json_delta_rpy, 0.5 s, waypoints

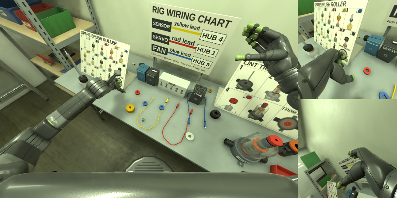R 411 -298 437, 46 89 0, 82 -42 39, 96, tips 15 -12 123, 21 106 124, 4 106 125, -13 107 122, -28 104 102. L 525 164 96, 23 -45 -86, -89 -46 0, 34, tips 15 -13 124, 15 -81 126, 6 -44 74, -10 -41 66, -21 -39 60. Base. Head 0 54. Camera 64 0 620, 58 0 -81, 0 -100 0

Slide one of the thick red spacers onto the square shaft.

{"right": {"position": {"x": 0.2, "y": -1.0, "z": 0.0}, "rotation": {"roll": -0.1, "pitch": 0.0, "yaw": 0.0}}, "left": {"position": {"x": 27.9, "y": -82.4, "z": -48.1}, "rotation": {"roll": 1.4, "pitch": 0.6, "yaw": -8.8}, "thumb": {"thumb_x": 0.0, "thumb_y": -0.3, "thumb_z": 0.0}, "index": {"index_x": 0.0, "index_y": 0.2, "index_z": 0.0}, "middle": {"middle_x": 0.0, "middle_y": 0.0, "middle_z": -0.3}, "little": {"little_x": 0.2, "little_y": 0.0, "little_z": -0.1}}, "head": {"pan": -0.2, "tilt": -0.1}}
